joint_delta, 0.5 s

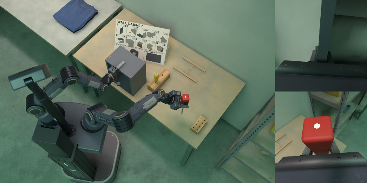R joints -43 -28 -88 106 -106 39 -97, 226 -729 314, 19 -76 -62, -97 -25 1, 42. L joints -66 72 -14 97 33 -63 78, 479 -276 272, 87 -50 0, 0 0 -100, 16. Torso joints 572. Base. Camera -528 -621 1924, 44 11 -89, 17 -98 -4

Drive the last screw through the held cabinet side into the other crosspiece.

R655534834603626609467490 L500497499501498502499484 B500500500
